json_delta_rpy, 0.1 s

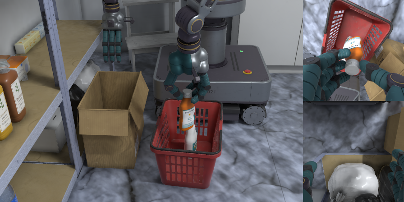R 550 46 365, 0 0 -100, 0 100 0, 202, tips 0 -119 232, 37 116 235, 0 116 235, -37 116 235. L 126 678 435, 3 -27 -96, 95 30 -6, 33, tips 0 29 231, 37 -20 233, 0 -32 236, -37 -21 233. Camera 106 1932 1135, 11 -86 -50, -99 -11 -4

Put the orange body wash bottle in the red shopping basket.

{"left": {"position": {"x": -0.7, "y": 0.3, "z": -23.3}, "rotation": {"roll": -0.3, "pitch": 0.0, "yaw": -0.2}, "grip": 0.09}}
